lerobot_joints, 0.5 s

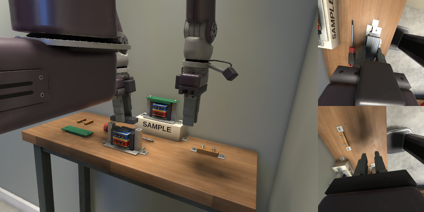R joints 11 32 23 112 -1 13 -101, 385 -255 145, 0 0 -100, -100 0 0, 24. L joints -29 37 38 85 29 18 -87, 400 -37 104, 0 -17 -99, -100 -2 1, 32. Torso joints 845. Base. Camera -141 -394 323, 88 39 -27, 42 -90 7
{"right_j1.pos": 11.3, "right_j2.pos": 32.2, "right_j3.pos": 22.9, "right_j4.pos": 111.5, "right_j5.pos": -0.7, "right_j6.pos": 13.4, "right_j7.pos": -100.7, "right_grip.pos": 25, "left_j1.pos": -28.8, "left_j2.pos": 36.5, "left_j3.pos": 37.8, "left_j4.pos": 84.6, "left_j5.pos": 28.8, "left_j6.pos": 18.3, "left_j7.pos": -87.3, "left_grip.pos": 34, "t1.pos": 844.8, "forward.pos": 0.0, "left.pos": 0.0, "turn_left.pos": 0.0}

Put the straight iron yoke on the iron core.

{"right_j1.pos": 11.3, "right_j2.pos": 32.2, "right_j3.pos": 23.0, "right_j4.pos": 111.6, "right_j5.pos": -0.6, "right_j6.pos": 13.4, "right_j7.pos": -100.8, "right_grip.pos": 25, "left_j1.pos": -29.6, "left_j2.pos": 36.7, "left_j3.pos": 38.7, "left_j4.pos": 83.8, "left_j5.pos": 30.5, "left_j6.pos": 18.2, "left_j7.pos": -89.1, "left_grip.pos": 23, "t1.pos": 844.9, "forward.pos": -0.2, "left.pos": 0.0, "turn_left.pos": 0.0}
